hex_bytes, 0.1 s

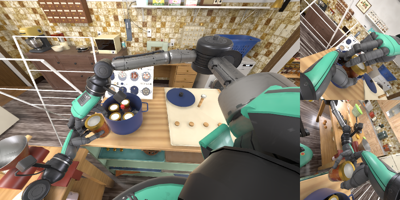R -221 333 231, -12 98 14, -71 2 -71, 84, tips 15 -3 124, 24 96 126, 6 96 125, -10 40 66, -21 39 60. L -218 374 235, 77 13 63, 63 0 -78, 57, tips 14 -12 124, 21 -83 125, 4 -84 125, -13 -84 122, -27 -79 109. Base. Head -32 42. Camera 598, 0 68 73, 100 -1 0

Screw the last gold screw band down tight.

80280680278F80258B2D28008008008008008008008008008008008008008008008008008008008008008FA800800800800800800800800800800800800800800800800800800800800
